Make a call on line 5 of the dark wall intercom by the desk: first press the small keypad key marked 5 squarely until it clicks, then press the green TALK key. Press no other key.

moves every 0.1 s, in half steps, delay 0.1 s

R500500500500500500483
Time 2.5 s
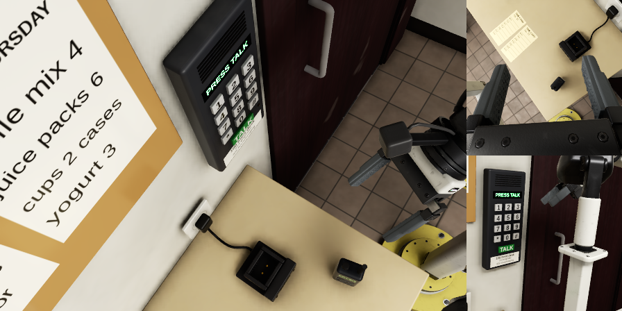C566 R527629287435568465459508591068

R495502503501502502500
R489506510503504505472
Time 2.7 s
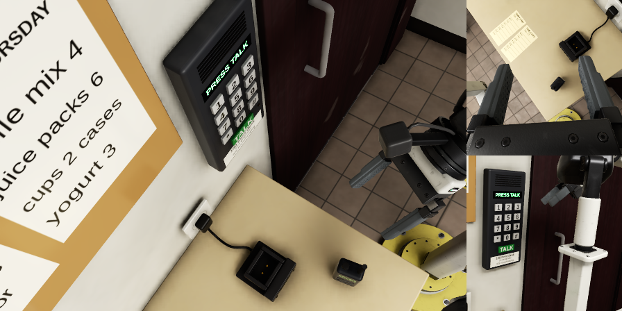C566 R527629287435568465459508591052

R478510521506510510500
R466514535510518517483
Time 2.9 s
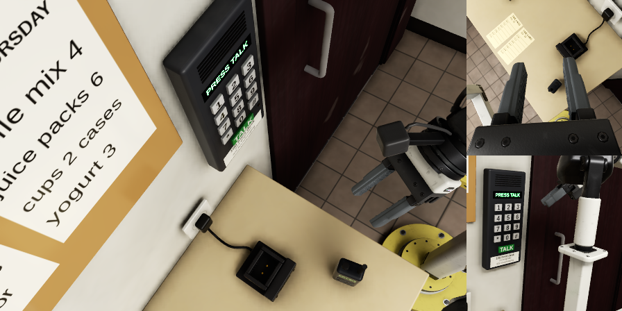C566 R526629288434567467460507592034

R462516542513522522500
R464516544514524524483
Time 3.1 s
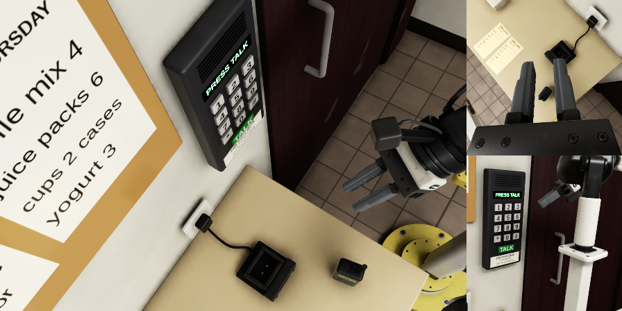C566 R521631292426563476468499595017

R466516545517524523500
R468520544517524521500
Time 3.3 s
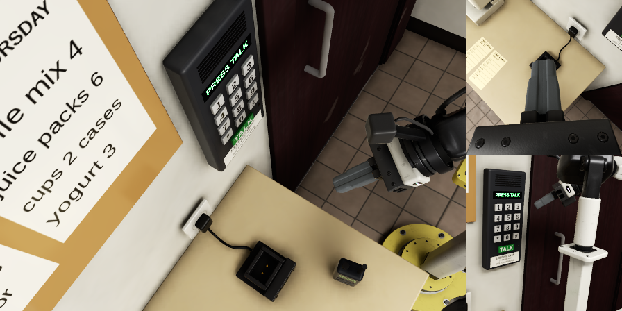C566 R518633297419557486477492597000

R470524544517524521500
R472528544519524521500
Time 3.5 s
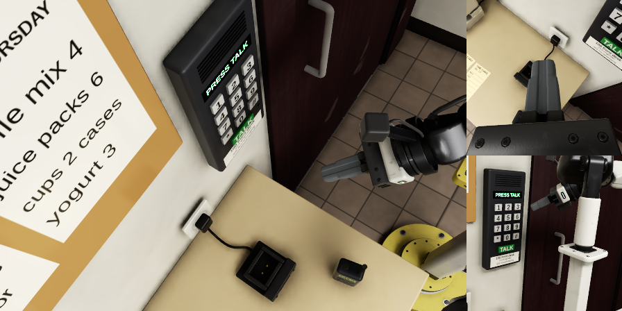C566 R514635302414551496486484598000

R472530546520526519500
R472530546518528517500
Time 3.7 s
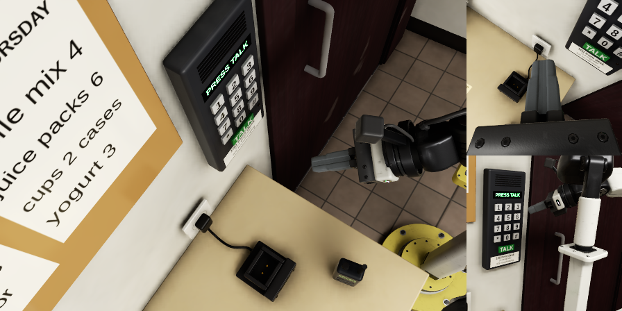C566 R511639307411545508496476597000

R471530548518528517500
R473528549518526519500
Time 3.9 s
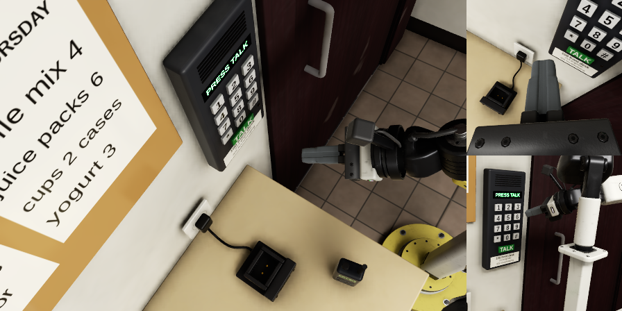C566 R509641310410540517505471596000

R473526549517526521500
R475524551519526521500
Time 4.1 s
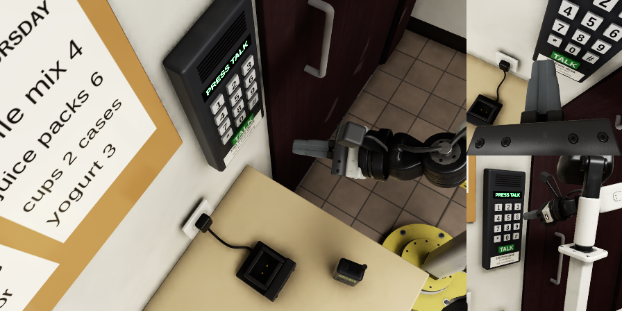C566 R506644316410532528516466593000

R475522551519524521500
R474520553517522521500
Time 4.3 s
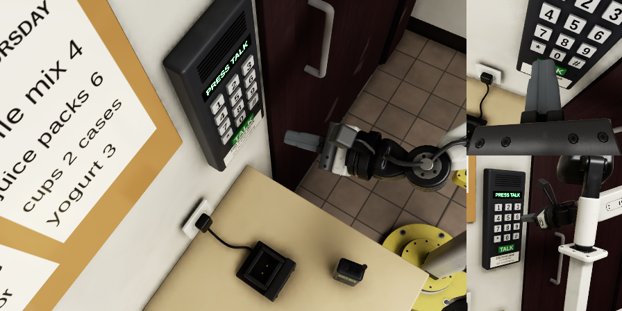C566 R503647322411521541531460586000

R472520553515522520500
R471520550516520519500
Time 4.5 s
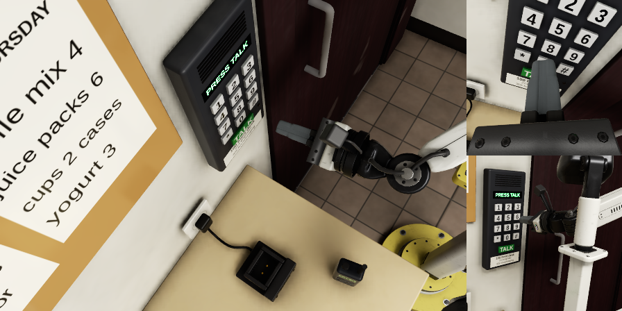C566 R500650328414511549540458581000

R473514543511514513500
R478508529506508508500
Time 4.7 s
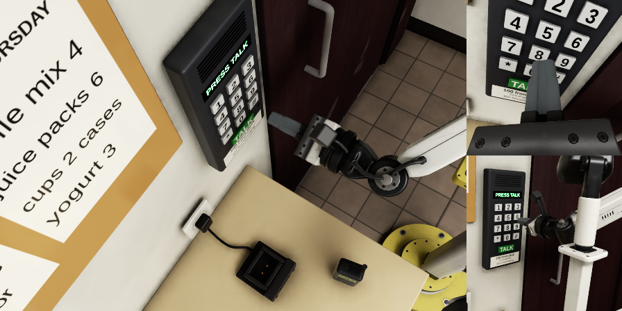C566 R497652333417503555549456576000

R487504517
R494500507
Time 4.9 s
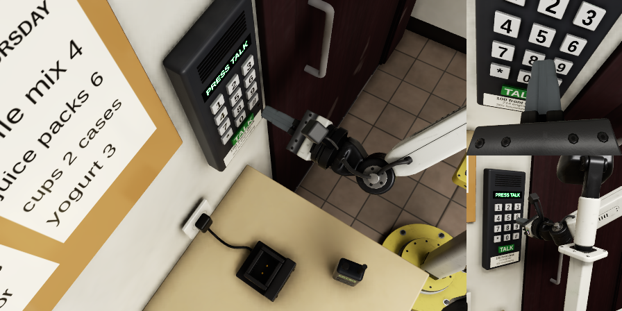C566 R495652336418500557551456574000

hold
hold
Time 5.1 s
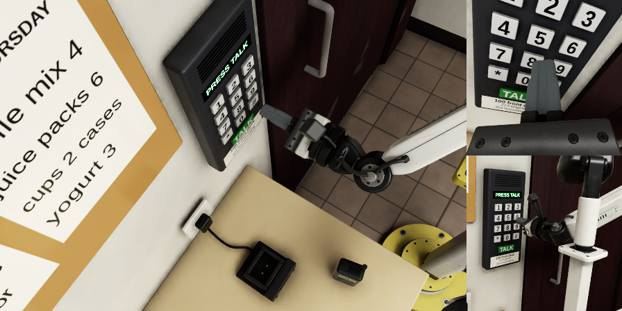C566 R494652337418500557551456574000

R498500500
R484502506
R469502517
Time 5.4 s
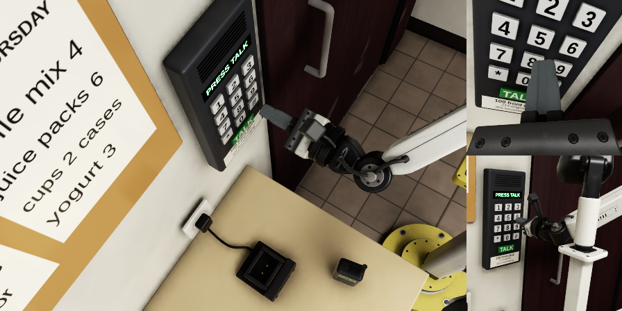C566 R494652337418500557551456574000

R461502523500498500500
R462500521
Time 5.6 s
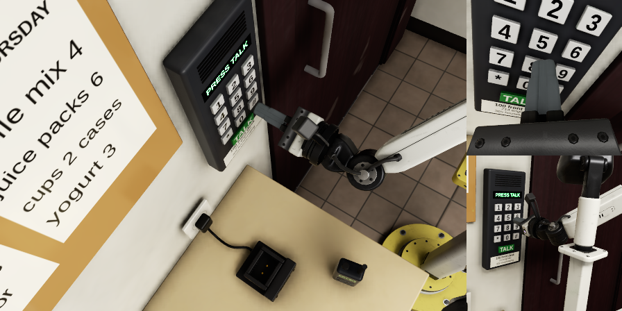C566 R491652338418500557551456574000

R468500519
R478500515
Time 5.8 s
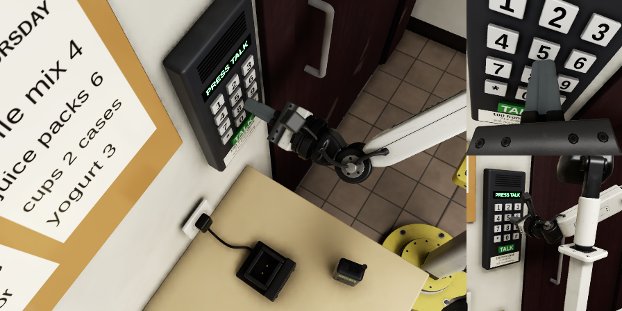C566 R488653340417500556551456574000

R483500510
R488500507
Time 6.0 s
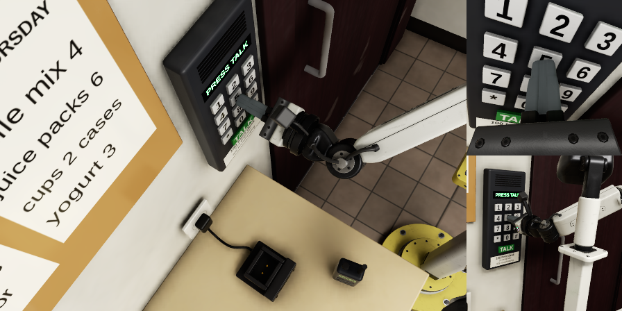C566 R484653342417500556551456574000

R492500506
R495500503
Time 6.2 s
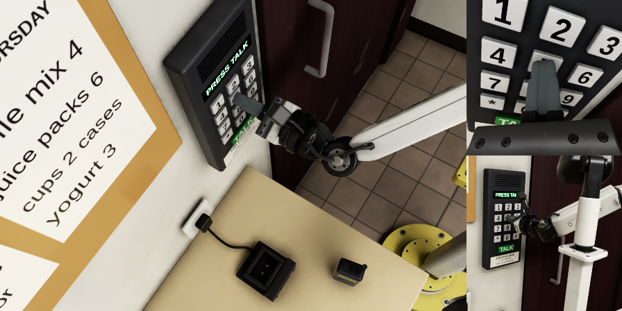C566 R483652343417500556551456574000

hold
hold
R510500494
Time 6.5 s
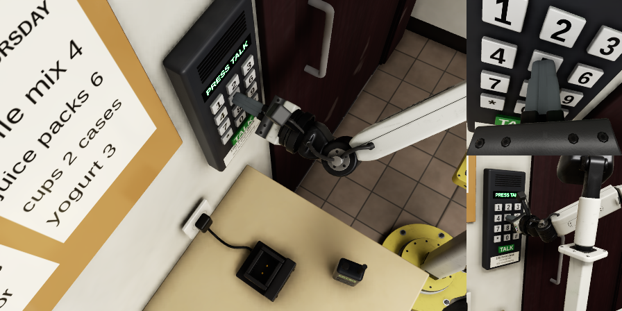C566 R483652343417500556551456574000

R522504487
R525528484
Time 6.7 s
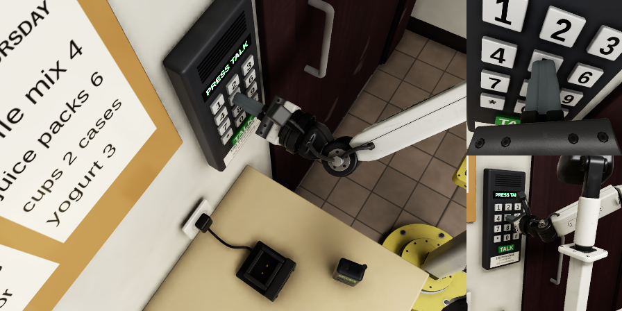C566 R483652343417500556551456574000

R520556487
R513582491
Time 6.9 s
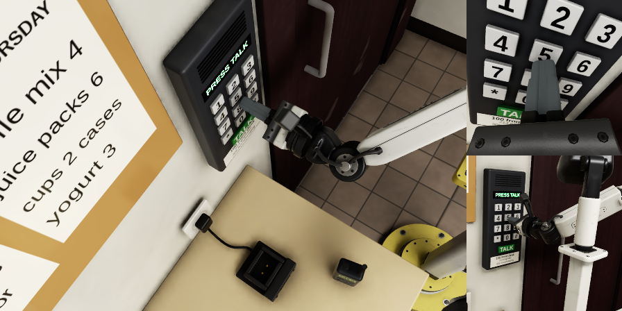C566 R486655341417500556551456574000

R505596495
R500596500
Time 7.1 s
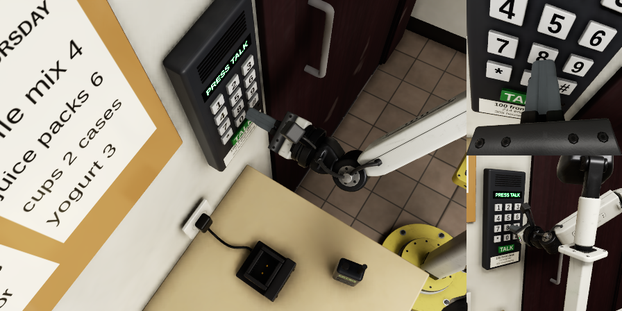C566 R488661340417500556551456574000

R495586503
R490560508
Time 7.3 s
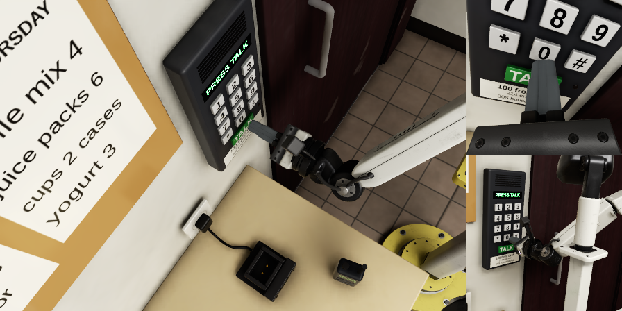C566 R488671340417500556551456574000

R484532513
R482512512
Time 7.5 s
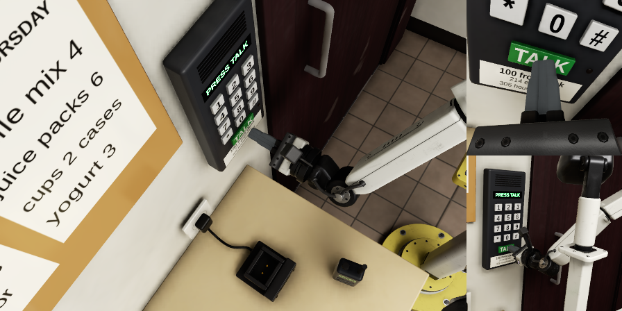C566 R487681340417500556551456574000

R483504510
R485500509
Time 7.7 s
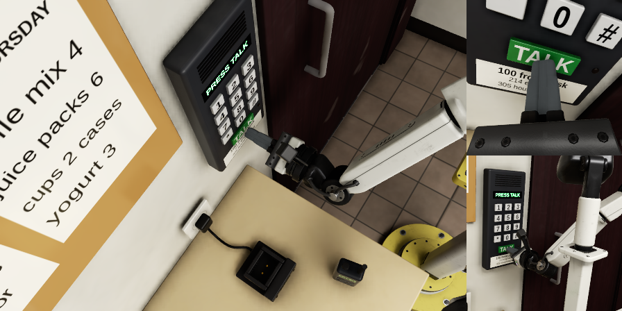C566 R485682342417500556551456574000

R487498509
R492498506
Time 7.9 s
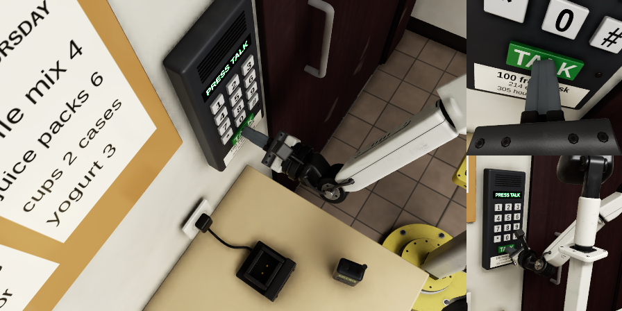C566 R483682343417500556551456574000

hold
hold
R515498491499502496500
